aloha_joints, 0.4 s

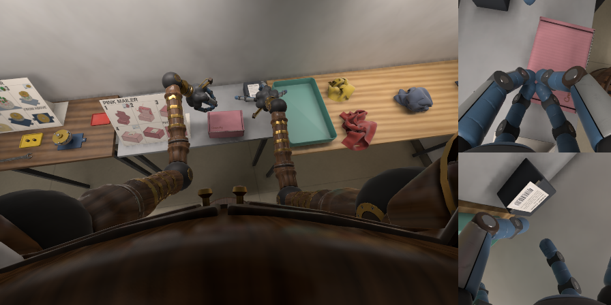R joints -6 4 8 92 8 -44 -10, 791 -234 179, 78 7 -62, 61 5 79, 30, tips 0 -25 179, 146 0 157, 0 25 179, -144 0 159. L joints -27 21 32 83 24 -93 58, 720 49 200, 15 -56 -81, -54 -74 41, 6, tips 0 15 179, 12 1 180, 0 -10 180, -13 1 180. Torso joints 604. Base. Camera 93 -4 1043, 37 -2 -93, -6 -100 0
[-0.463, 0.361, 0.555, 1.449, 0.424, -1.622, 1.016, 0.03, 0.000, 0.015, 0.179, 0.012, 0.001, 0.180, 0.000, -0.010, 0.180, -0.013, 0.001, 0.180, -0.096, 0.068, 0.133, 1.598, 0.137, -0.763, -0.180, 0.15, 0.000, -0.025, 0.179, 0.146, 0.000, 0.157, 0.000, 0.025, 0.179, -0.144, 0.000, 0.159, 0.604, 0.000, 0.000, 0.000]

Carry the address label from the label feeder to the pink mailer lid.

[-0.463, 0.362, 0.555, 1.448, 0.424, -1.622, 1.015, 0.00, 0.000, 0.007, 0.179, 0.006, 0.000, 0.179, 0.000, -0.006, 0.179, -0.006, 0.000, 0.179, -0.094, 0.090, 0.132, 1.519, 0.145, -0.708, -0.194, 0.15, 0.000, -0.025, 0.179, 0.146, 0.000, 0.157, 0.000, 0.024, 0.179, -0.146, 0.000, 0.158, 0.604, 0.000, 0.000, 0.000]
